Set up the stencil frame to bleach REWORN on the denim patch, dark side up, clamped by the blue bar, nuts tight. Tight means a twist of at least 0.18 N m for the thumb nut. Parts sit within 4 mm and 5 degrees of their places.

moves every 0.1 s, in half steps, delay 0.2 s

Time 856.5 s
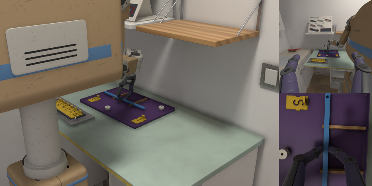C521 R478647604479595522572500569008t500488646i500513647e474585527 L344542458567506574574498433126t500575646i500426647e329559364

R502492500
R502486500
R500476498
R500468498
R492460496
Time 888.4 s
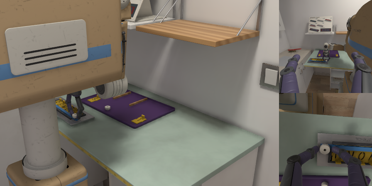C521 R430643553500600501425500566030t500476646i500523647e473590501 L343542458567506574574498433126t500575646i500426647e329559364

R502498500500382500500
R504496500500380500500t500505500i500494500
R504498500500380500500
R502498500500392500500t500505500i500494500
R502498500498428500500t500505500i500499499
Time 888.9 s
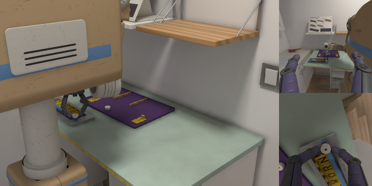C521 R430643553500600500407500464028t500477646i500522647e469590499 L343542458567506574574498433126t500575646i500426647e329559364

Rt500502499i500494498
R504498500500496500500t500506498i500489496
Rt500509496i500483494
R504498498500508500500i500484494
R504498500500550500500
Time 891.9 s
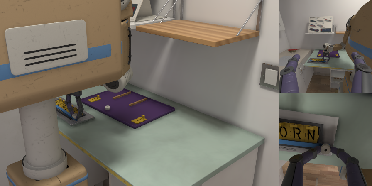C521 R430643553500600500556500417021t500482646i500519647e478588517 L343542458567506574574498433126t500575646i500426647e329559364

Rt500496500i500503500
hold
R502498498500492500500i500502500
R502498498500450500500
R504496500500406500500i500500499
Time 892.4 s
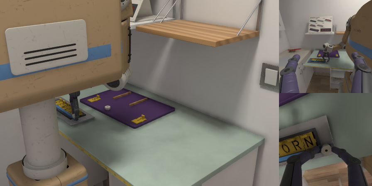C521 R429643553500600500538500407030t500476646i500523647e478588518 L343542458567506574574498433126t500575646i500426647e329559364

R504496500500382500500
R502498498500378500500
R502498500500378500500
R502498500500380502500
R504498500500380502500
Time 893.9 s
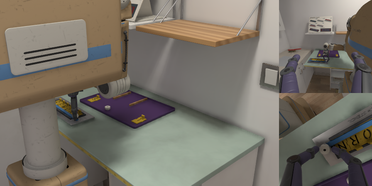C521 R430643553500600500464500593030t500476646i500523646e475590503 L343542458567506574574498433126t500575646i500426647e329559364

R502498500500380500500
R502498500498378500500
R504498498498380500500
R504498500500380502500
R502498500500380502500t500504500i500496500
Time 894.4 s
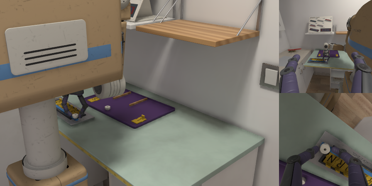C521 R429643553500600500400500508030t500476646i500523646e471590500 L343542458567506574574498433126t500575646i500426647e329559364

R502498500500378500500
R502498500500386500500t500504500
R502498500500430500500t500504500i500499500
R504498500500474500500t500504500i500501500
Rt500501500i500498500
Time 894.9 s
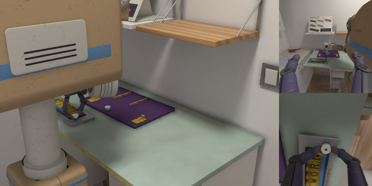C521 R429643553500600500443500418024t500480646i500521646e466590499 L343542458567506574574498433126t500575646i500426647e329559364

Rt500503499i500492498
R502498500500508500500i500490497
R502498500500550500500t500503498
R504496500500594500500t500505498i500491497
R504496500500618500500t500506498i500491497
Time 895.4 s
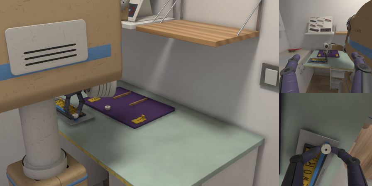C521 R429643553500600500445500416022t500482646i500520646e466590499 L343542458567506574574498433126t500575646i500426647e329559364

R504498500500622500500i500489497
R502498500500624500500t500507497i500488496
R502496500500620500500t500508497i500486495
R502496500500622500500t500509497
R502498500500622500500
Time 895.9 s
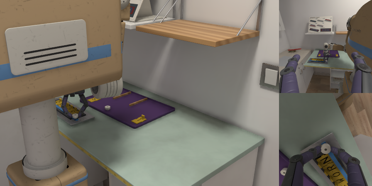C521 R430643553500600500400500500021t500482646i500519646e471590500 L343542458567506574574498433126t500575646i500426647e329559364

R502498500502622500500t500510497
R502496500502622500500
R500496500500622500500
R500498500500620500500
R500498502502622500500
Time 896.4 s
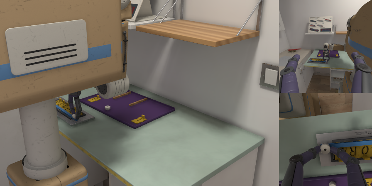C521 R430643553500600500466500594020t500481646i500518646e476590504 L343542458567506574574498433126t500575646i500426647e329559364

R502496502502620500500
R500496502502624502500
R500498502500622500500
R502498504500620500500
R502498504502620500500
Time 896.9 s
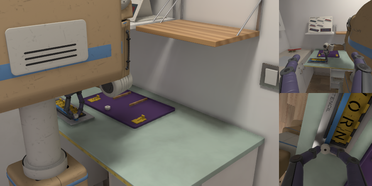C521 R430643552500600500570500571020t500482646i500518646e478590508 L343542458567506574574498433126t500575646i500426647e329559364

R502498504502624500500
R502498504500622500500
R502498504500622500500e499496520
R504496504500622498500t500507497i500490497
R504498504500620498500t500502499i500496499
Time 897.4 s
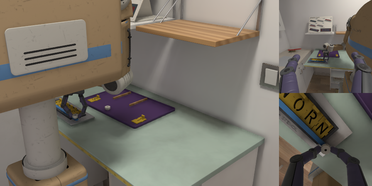C521 R429643552500600500598500480020t500482646i500519646e478589512 L343542458567506574574498433126t500575646i500426647e329559364

R504498502500612500500t500499500i500501500
R504498502500572500500t500496500i500502499
R504498502500528500500t500496500i500502499
hold
Ri500501500
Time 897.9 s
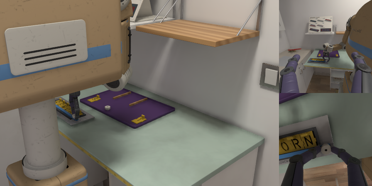C521 R430643553500600500539500408024t500480646i500521646e478588518 L343542458567506574574498433126t500575646i500426647e329559364

R502498498500490500500
R502496498500450500500
R504496500500406500500t500499500i500499500
R504498500500382500500i500500501
R504498498500378500500t500499500
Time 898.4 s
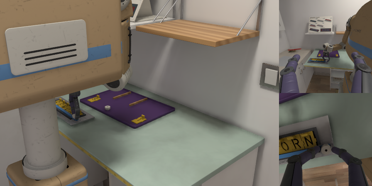C521 R430643553500600500550500413029t500478646i500523646e478588517 L343542458567506574574498433126t500575646i500426647e329559364

R504498500500378500500t500499500
R504498498500378500500
R502498500500380502500
R502498500500380502500
R502498500500380502500
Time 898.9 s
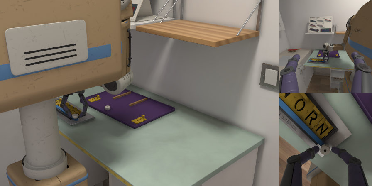C521 R430643553501600500599499517030t500476646i500523647e478590510 L343542458567506574574498433126t500575646i500426647e329559364

R504498500500380500500
R504498500500380500500
R502498498500380502500
R502498498500378502500
R502498500500378500500
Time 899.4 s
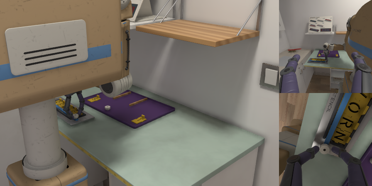C521 R430643553500600500529500596030t500476646i500523647e477590505 L343542458567506574574498433126t500575646i500426647e329559364

R504498500500380500500
R504498500500380500500
R504500500500378500500
R502500500498378500500
R502498500498378500500
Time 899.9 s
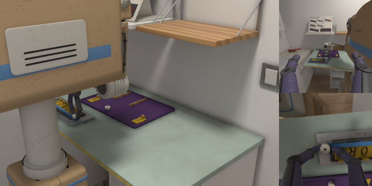C521 R430643553500600501436500576030t500476646i500523647e474591502 L343542458567506574574498433126t500575646i500426647e329559364

R502496500500380500500
R502498500500380500500
R502498500500378500500t500505500i500495500
R502498500500380500500
R504498500500388500500t500505500i500495500
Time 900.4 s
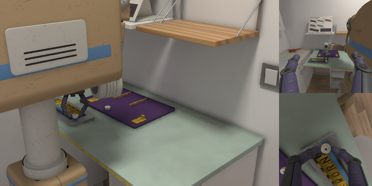C521 R430643553500600500406500465030t500476646i500523647e469590499 L343542458567506574574498433126t500575646i500426647e329559364

R504498500498426500500t500505500i500499500
Rt500501499i500495498
R504498500500496500500t500504498i500490496
Rt500507497i500484494
R504498500500508500500t500508497
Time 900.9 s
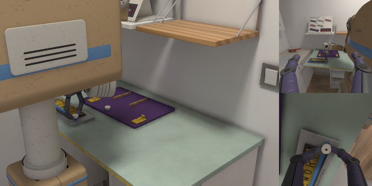C521 R430643553500600500447500415022t500482646i500520647e465590499 L343542458567506574574498433126t500575646i500426647e329559364

R504496500500550500500
R504496500500596500500
R504496500502618500500
R504498500502622500500
R502498500500622500500
